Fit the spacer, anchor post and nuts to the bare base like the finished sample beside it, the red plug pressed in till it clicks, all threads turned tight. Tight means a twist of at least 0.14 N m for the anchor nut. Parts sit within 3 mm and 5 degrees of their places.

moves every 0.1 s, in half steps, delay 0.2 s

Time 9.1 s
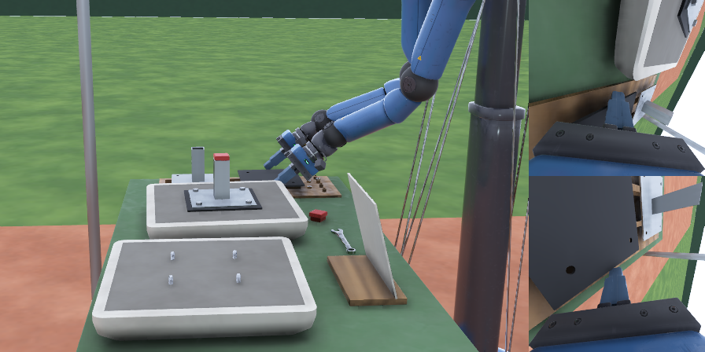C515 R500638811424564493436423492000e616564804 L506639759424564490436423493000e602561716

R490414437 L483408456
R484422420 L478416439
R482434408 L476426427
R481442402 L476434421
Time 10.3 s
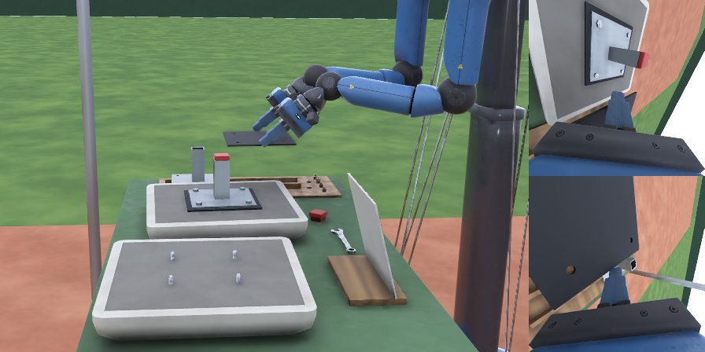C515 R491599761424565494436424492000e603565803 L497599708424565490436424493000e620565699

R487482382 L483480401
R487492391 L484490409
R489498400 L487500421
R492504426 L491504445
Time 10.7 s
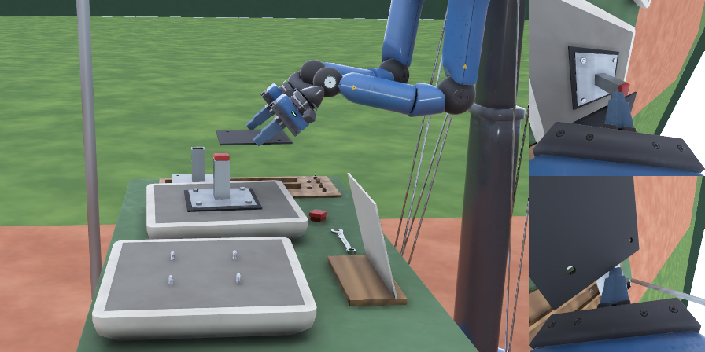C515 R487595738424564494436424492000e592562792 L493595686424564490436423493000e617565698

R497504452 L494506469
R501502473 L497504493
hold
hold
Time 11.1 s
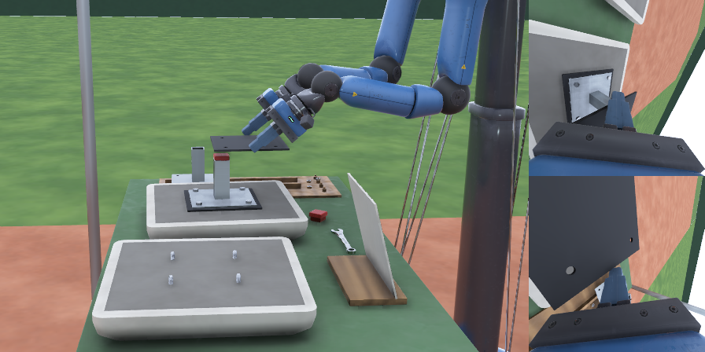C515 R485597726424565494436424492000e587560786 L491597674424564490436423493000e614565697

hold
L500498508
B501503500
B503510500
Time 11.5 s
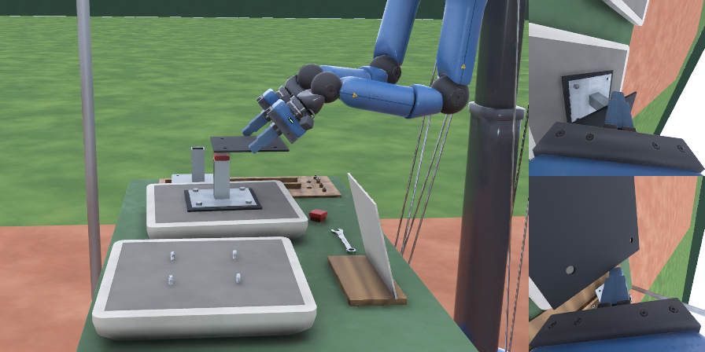C515 R486597726424565493436424492000e587560786 L492596674424564490436423493000e614565697

B505518500
B506526499
B508533499
B510540499
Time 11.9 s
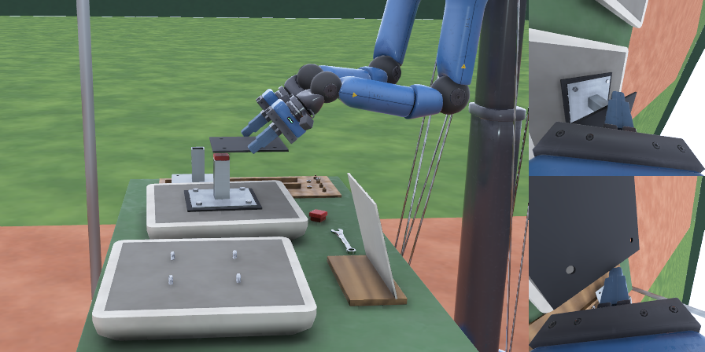C515 R485597721424565493436424493000e586560779 L491596669424564490436423493000e613565690

B512546499
B514551499
B515555499
B515559499
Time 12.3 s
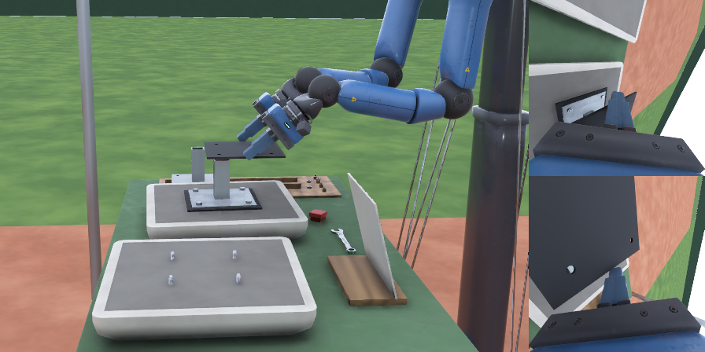C515 R482597702424565493436424493000e584560758 L488596650424564490436423493000e610565670

B516562498
B517564498
B517566499
B517566499
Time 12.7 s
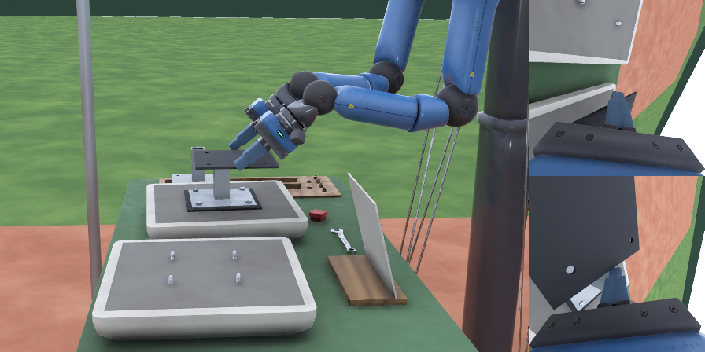C515 R478597676424565494436424493000e580560731 L484596623424564491436423494000e606565642

B517565499
B517563498
B516561498
B515557499
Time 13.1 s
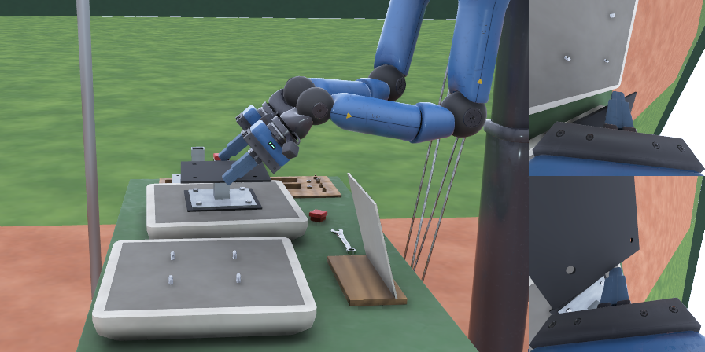C515 R474597646424565494436424493000e575560701 L479597594424564491436423494000e601565612

B514553499
B512548499
B510542499
B509535500
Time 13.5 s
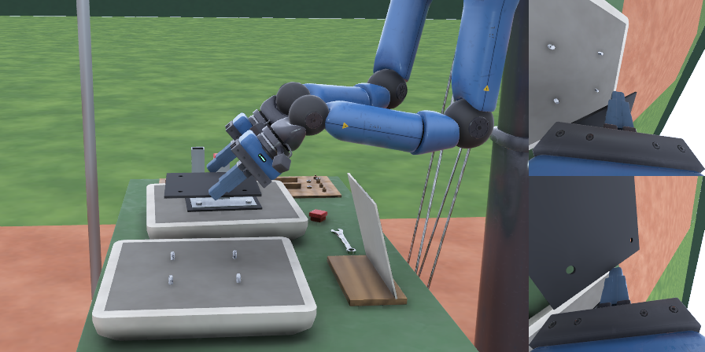C515 R469597621424565495436424493000e572560677 L475597569424564491436423494000e597565588

B508528499
B506521499
B503513500
hold
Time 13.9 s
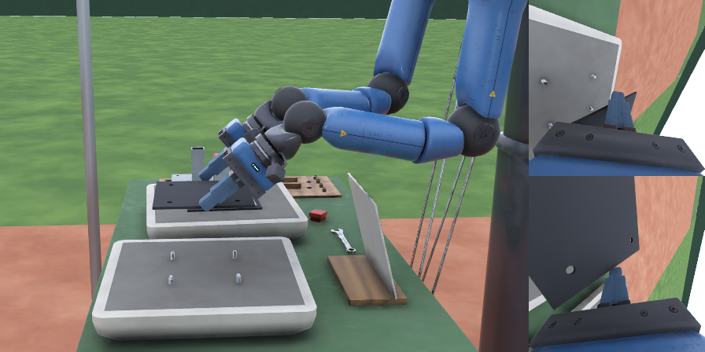C515 R467597606424565495436424493000e570560664 L472597554424564492436423494000e595565575

hold
R503494495
hold
hold
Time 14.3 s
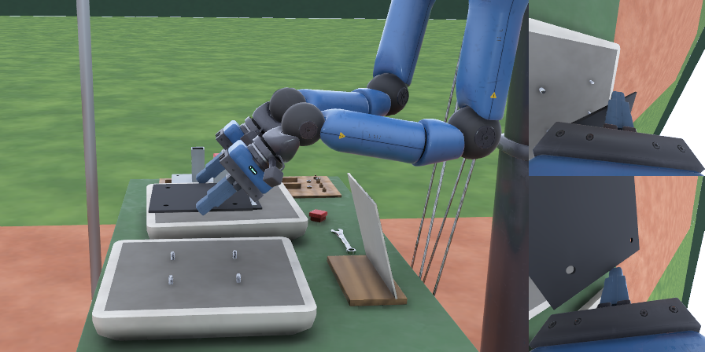C515 R467597604424565495436424493000e570560663 L472597552424564491436423494000e595565574

hold
B500500500
R502500487 L501504506
R504512489 L502516508
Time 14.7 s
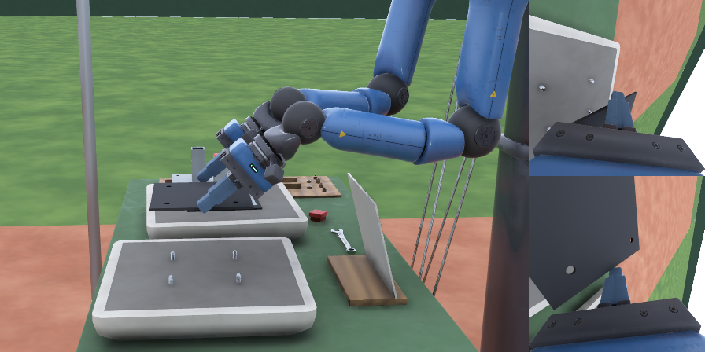C515 R467597604424565495436424493000e570560663 L472597552424564491436423494000e595565574

R506532487 L503534506
R504560481 L504560499
R503576475 L505580493
R505582473 L504586491
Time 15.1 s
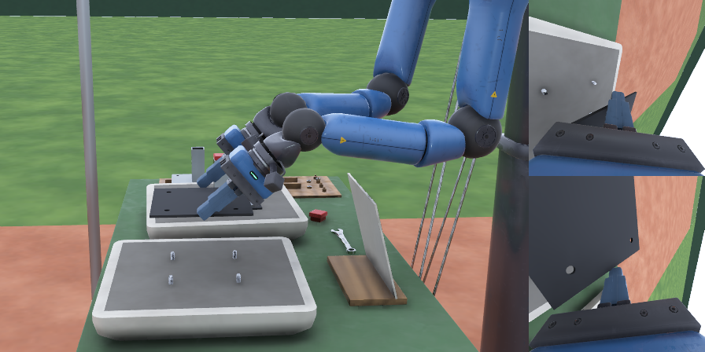C515 R467603604424565495436424494000e569560662 L472602552424564491436423494000e595565574

R506576476 L505580495502500500500
R505564483 L504566501
R504546487 L503550506
R504530489 L502532508
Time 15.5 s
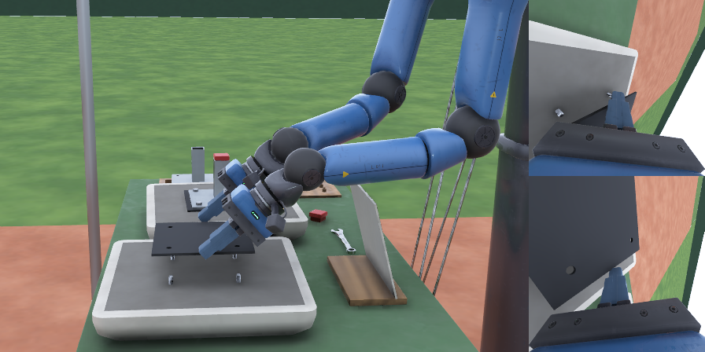C515 R468621601424565495436424493000e566558658 L473620549424564491436423494000e593564573

R502514489 L502518508
R500504488
R500498488 L501502506
hold
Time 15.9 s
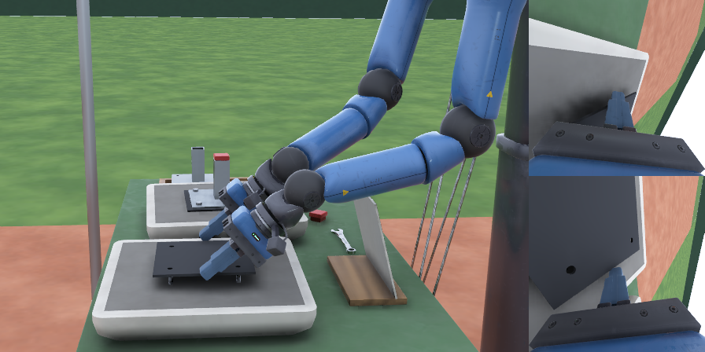C515 R468627601424565495436424493000e564557656 L474626549424564491436423494000e592564573

hold
L500502510504502501500
L500504510507502503500
R502496489498496502500 L500506510
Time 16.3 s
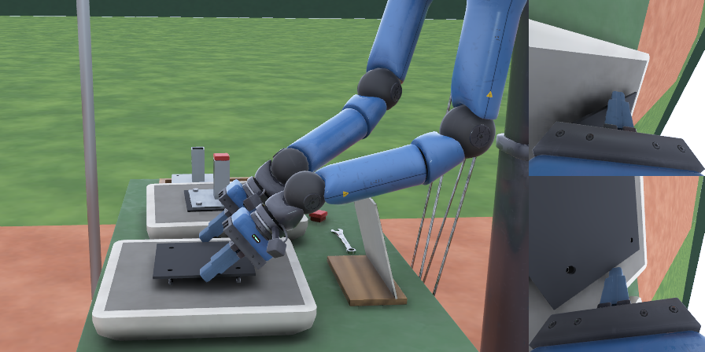C515 R468627601424565495436424493000e564557656 L473627548424564491436423494000e592564573

R502500491500498502500 L500508510
R502504491500498502500 L500508510
R500502490 L502508508
R500504490 L500508508
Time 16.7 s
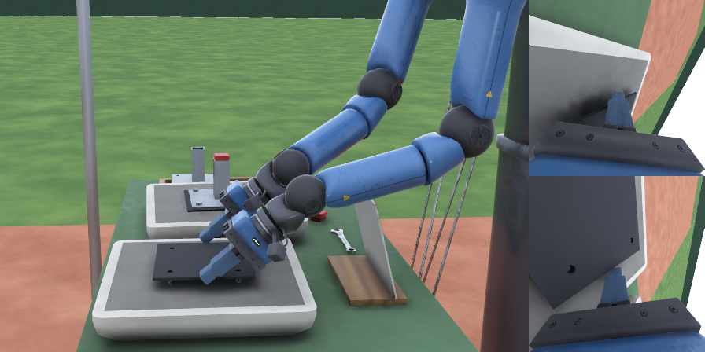C515 R469628601423564496436423492000e564557655 L473628549423563492437423493000e591564573

R500504490 L500508508
R500504490 L500506508
R498502488 L500508508
R498502488 L500508508
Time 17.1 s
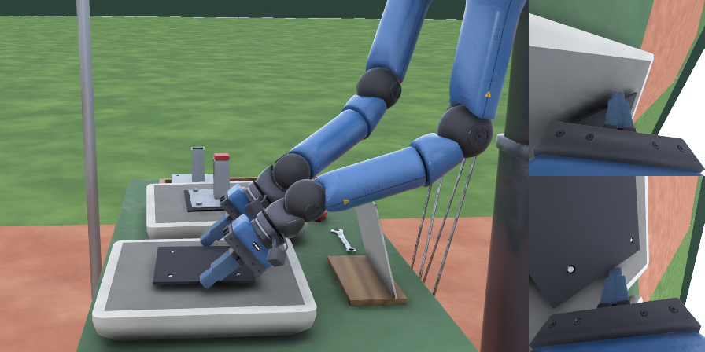C515 R469630601423564496436423492000e563556654 L473630549423563492437423492000e591564572

R500502490 L502506508
R501500494 L501504504
R500498498 L500500500
R499498504 L501496494
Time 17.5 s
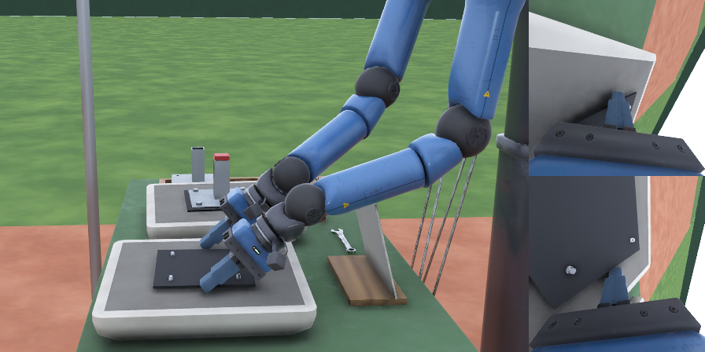C515 R469632601423564496436423492000e563556654 L474632549423564492437423493000e590564572

R498496511 L502496489
R499492516 L502492487
R499486516 L501484485
R498474513 L502474487
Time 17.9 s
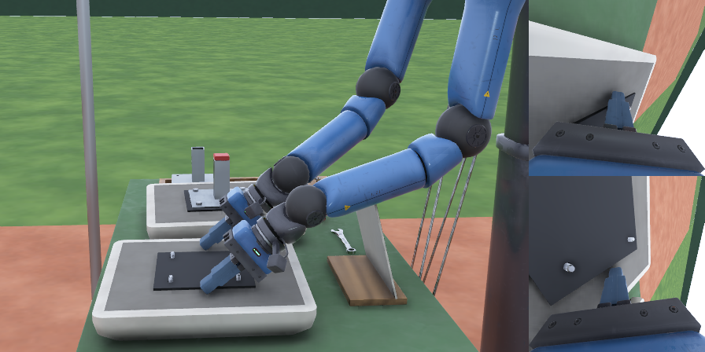C515 R468631602423564494437423492000e564557656 L474632547423564493437423492000e590564572

R498464511 L502464489
R500460508 L502460491
R501464506 L501464496
R500478502 L502478498
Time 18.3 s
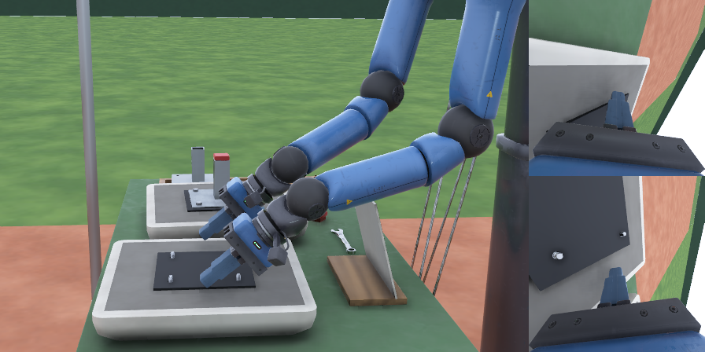C515 R468625605423564494437423492000e567559661 L474625544423563493437423492000e592564572

hold
hold
L498500500
R498498502502498500540 L498498500500500500540
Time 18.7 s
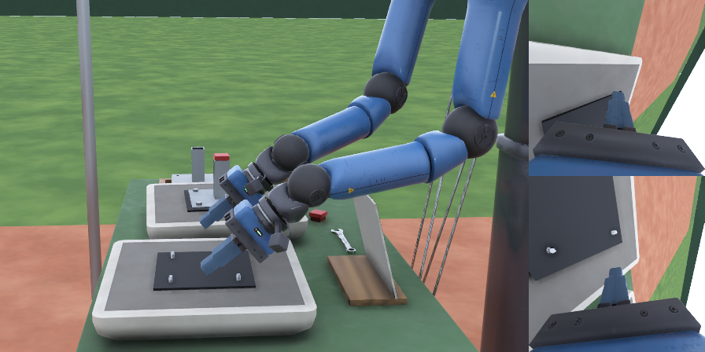C515 R468621605423564494437423492000e568560661 L474621544423564493437423492000e593564572

R496494511513490502540 L502492500500500500540
R494490520527478503540 L504484497500500500540
R490484531547460503540 L504468491498500500540
R485480540564444504540 L506454487496500501540
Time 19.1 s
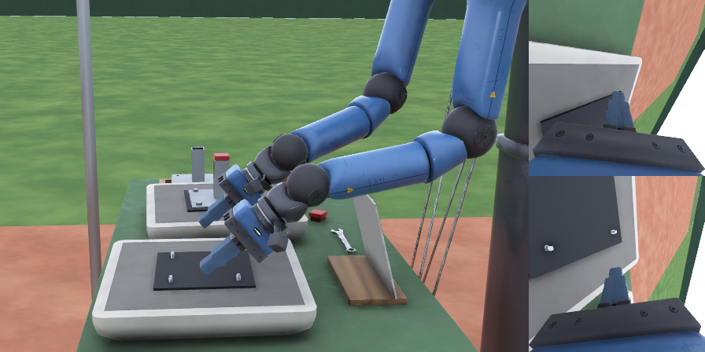C515 R467620607423564494438423483000e569560663 L474621544423564493437423492008e593564572

R485482540574438506540 L507442484496498499531
R487482535577436507535 L509434482494498499500
R488484533576436505500 L511430482494498499500
R488486531576436505500 L510430480494498499500
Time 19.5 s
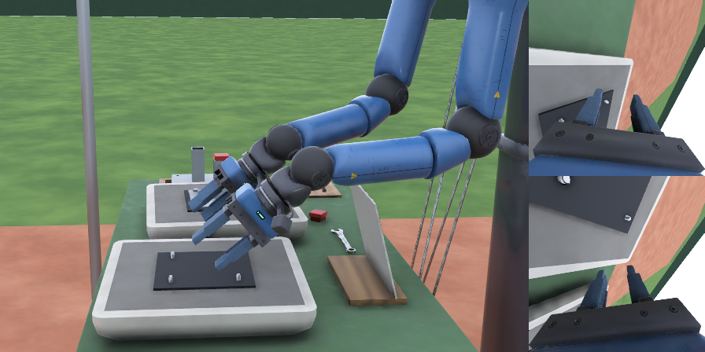C515 R464616615423564494460444427051e571561667 L476610541423564491437423494060e596565573

R490486531576436505500 L508428480491498498500
R491486528576436505500 L508430480491498498500
R489486529577436507500 L508430480492498500500
R489486529577434507500 L508430480489498498500
